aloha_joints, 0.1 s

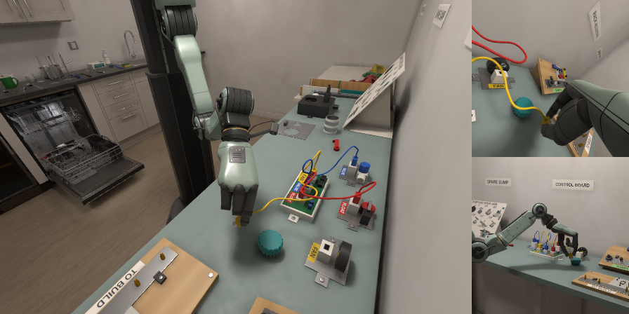R joints 9 28 100 -20 -84 14, 730 -165 82, 12 -18 -98, 84 -50 19, 5, tips 20 39 148, 22 72 150, 8 54 76, -13 52 67. Torso joints 612. Base. Camera 1008 -336 459, -72 42 -56, 54 84 -6
[0.153, 0.484, 1.752, -0.357, -1.461, 0.251, 0.05, 0.020, 0.039, 0.148, 0.022, 0.072, 0.150, 0.008, 0.054, 0.076, -0.013, 0.052, 0.067, 0.612, 0.000, 0.000, 0.000]

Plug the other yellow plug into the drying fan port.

[0.150, 0.486, 1.749, -0.325, -1.434, 0.403, 0.00, 0.022, 0.050, 0.145, 0.023, 0.063, 0.147, 0.008, 0.054, 0.076, -0.013, 0.052, 0.067, 0.612, 0.000, 0.000, 0.000]
